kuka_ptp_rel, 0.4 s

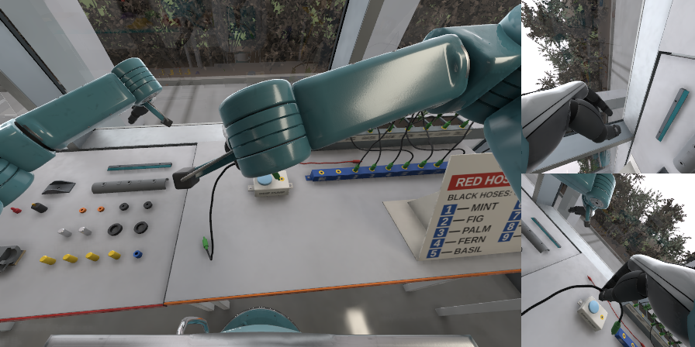R joints 112 12 -91 124 56 -91 100, 411 44 276, 16 4 -99, 96 24 17, 0, tips 14 43 125, 16 52 126, 6 45 63. L joints 83 40 -71 84 22 -90 21, 641 379 234, 0 71 -70, -100 0 0, 12, tips 15 -28 124, 15 -66 125, 6 -44 75. Torso joints 303. Base. Head 0 50. Camera 147 0 554, 64 0 -77, 0 -100 0

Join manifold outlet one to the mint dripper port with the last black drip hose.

R: PTP_REL {A1 -6.52, A2 8.58, A3 -6.73, A4 6.04, A5 -8.06, A6 2.04, A7 1.60}
R: GRIP(0.1)
L: GRIP(12.0)
